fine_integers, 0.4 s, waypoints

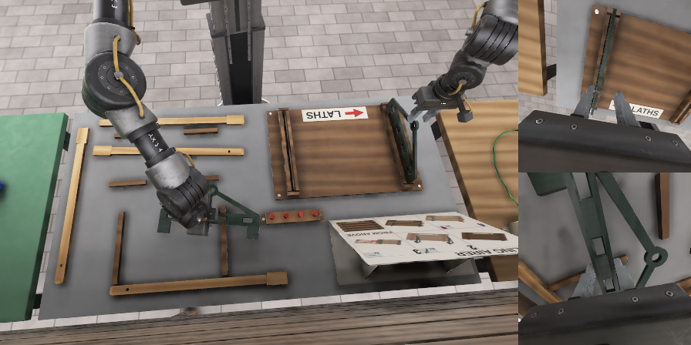R 620 -234 72, -8 12 -99, -95 30 11, 34. L 496 429 192, 1 -1 -100, -16 -99 1, 36. Base. Camera 828 -149 920, -35 10 -93, 23 97 2
62024,-23436,7218,-18448,25231,2249,3381,49626,42918,19214,31254,-2481,146,3597,0,0,0

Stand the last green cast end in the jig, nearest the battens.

56606,-15964,9053,-14153,28583,7586,0,47609,29815,22680,31257,-2497,74,3597,-4,0,2
